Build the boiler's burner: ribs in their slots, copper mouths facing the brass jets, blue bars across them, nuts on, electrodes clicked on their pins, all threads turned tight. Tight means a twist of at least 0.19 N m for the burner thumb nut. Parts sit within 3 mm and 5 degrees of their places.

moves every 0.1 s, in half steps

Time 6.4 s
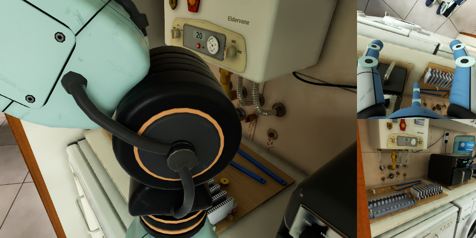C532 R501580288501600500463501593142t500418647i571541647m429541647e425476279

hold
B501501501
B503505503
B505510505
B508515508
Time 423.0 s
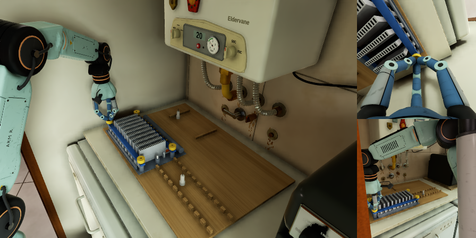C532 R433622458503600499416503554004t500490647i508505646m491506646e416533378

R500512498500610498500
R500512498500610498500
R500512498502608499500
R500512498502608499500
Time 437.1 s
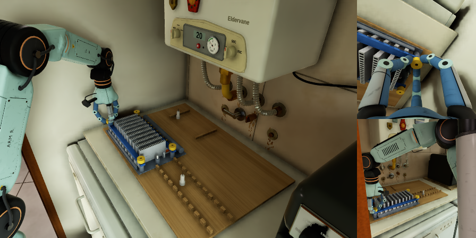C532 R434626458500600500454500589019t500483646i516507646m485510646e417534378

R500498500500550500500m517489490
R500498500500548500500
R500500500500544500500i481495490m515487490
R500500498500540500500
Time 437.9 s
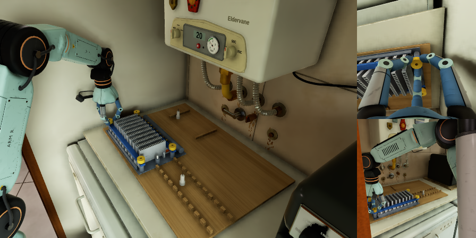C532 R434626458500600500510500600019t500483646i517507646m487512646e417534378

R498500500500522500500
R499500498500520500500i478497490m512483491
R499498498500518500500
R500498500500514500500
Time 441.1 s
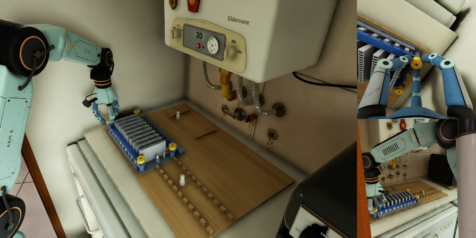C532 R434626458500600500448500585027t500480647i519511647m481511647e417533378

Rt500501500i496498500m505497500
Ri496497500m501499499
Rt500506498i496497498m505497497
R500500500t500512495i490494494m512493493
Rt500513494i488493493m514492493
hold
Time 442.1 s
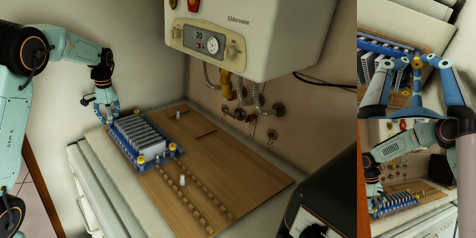C532 R434626458500600500467500594020t500483647i517507647m485511646e417534378

R498498501500546500500t500513494i484494492m512489493
R498498501500542500500t500514493i481495490m512487492
R498498501500536500500t500516492i479495489m513485491
R500498502500532500500i479497490
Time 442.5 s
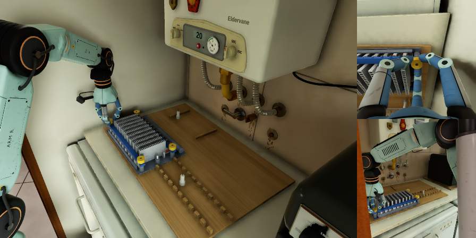C532 R434626458500600500497500600019t500484647i517504646m486512646e417534378

R500498502500528500500i480498491m513483491
R500498502500526500500i479500491
R500498500500524500500i479501491m511481490
R500498500500522500500
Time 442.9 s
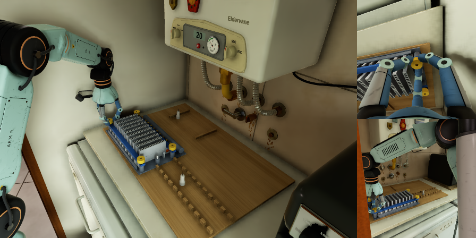C532 R433626458500600500516500599018t500484646i516503645m487513646e417534378

R500498502500518500500i478503491m510478490
R501498502500516500500
R502498500502514500500t501514493i478505491m509476490
R502498500502512500500
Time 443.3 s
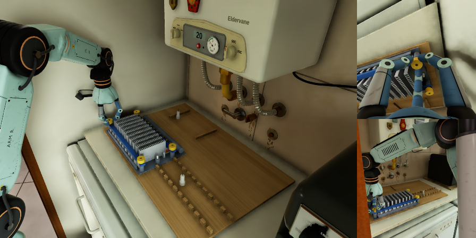C532 R433626458500600500527500596018t500484646i516503645m487513646e417534378

R502498500500510500500t500507497i489501496m506489496
Rt500499500i500499500m501500500
Rt500498500i502501500m498501500
Rt500496500i503503500m496501500
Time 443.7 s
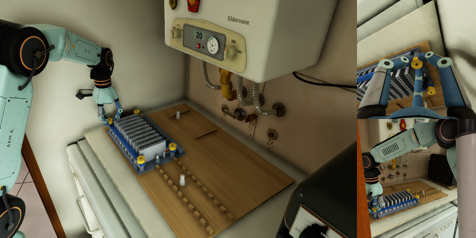C532 R434626458501600500531500595022t500482647i519502646m487515647e417534378

Rt500493500i505507500m492501500
Rt500493500i505508500m493500500
Rt500496500i502507501m495499500
Ri500504501m498498500
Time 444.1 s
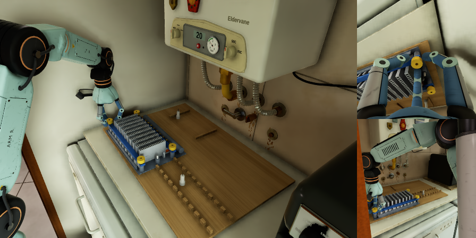C532 R434626458500600500531500595035t500475647i523510646m479515646e417534378

hold
Ri499501500
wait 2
R500492500
R503484503500496500500
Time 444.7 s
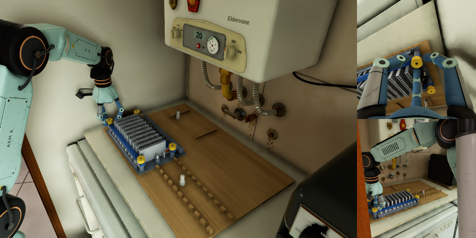C532 R434624458500600500531500595035t500475647i522512647m479513646e417533378

R517472508500486500500
R534466514498474500500t500506500i496498500m504497500
R560470524497456495500
R579478533498440491500t500506500i496498500m504497500
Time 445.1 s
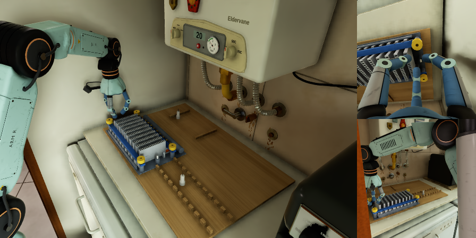C532 R444618462503600499505501600026t500480647i519511647m482511647e418535380

R592490538500430490500t500502499i498499499m501499499
R596500539500428490500t500505498i494496498m506496498
R598506539499426487500t500501500i498499500m502499500
R598510539499426485500t500504499i495497498m505497498
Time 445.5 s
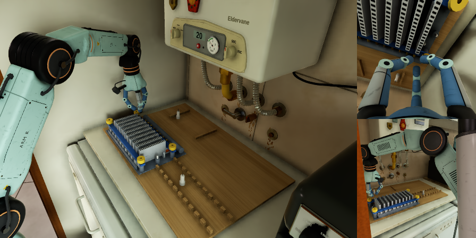C532 R462617469509600501459503591018t500484646i515508646m486508645e425542389

R598512539497426485500t500509497i489494495m510494495
R599514540495426485500t500498501i501501501m499501501
R601516540493424484500
R599516540493424484500
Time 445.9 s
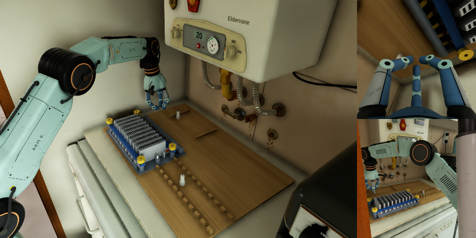C532 R486620479519598505414514550017t500483646i514508646m486508646e433553398

R592516536491432486500
R577514531493444486500
R552510523495460488500
R530504513497476493500
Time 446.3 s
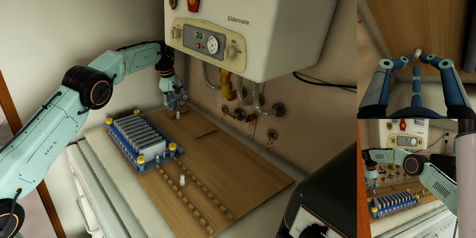C532 R501623485524597508404523514020t500482647i516509646m485509646e440568406

R515502508
hold
R500500500500500500500
R498498500
hold
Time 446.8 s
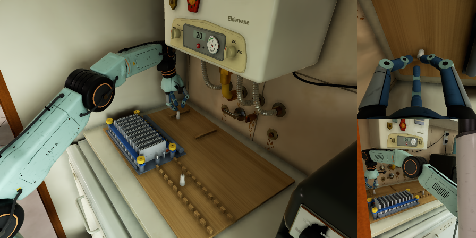C532 R502623485524597508403523512020t500482647i516509646m485509646e441570407

hold
hold
R500508500
R500518500
R500532498
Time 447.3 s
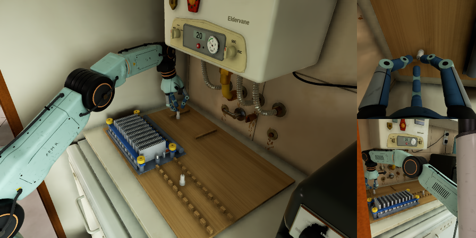C532 R502625485524597508403523512020t500482647i516509646m485509646e441570406

R500540498500498498500
R500532498
R500520500500500500500
R500510500
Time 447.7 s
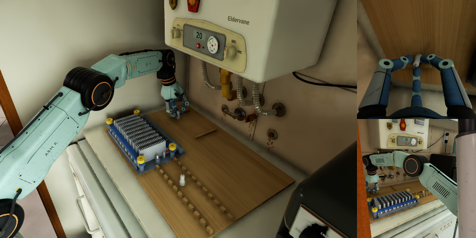C532 R502631485525596508404524511020t500482647i516509646m485509646e441569406

R500504500
hold
Rt500505500i496498500m504497500
hold
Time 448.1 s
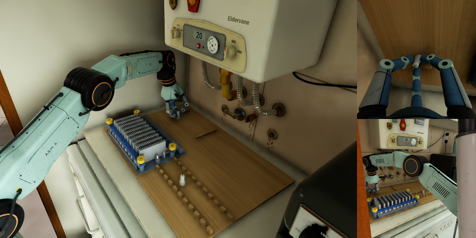C532 R502632485525597508404524511018t500483647i515509647m486509646e441569406

Rt500506500i496498500
Rt500506500i496497500m504498500
Rt500501499i499499499m501500499
Rt500504497i495497497m505497497
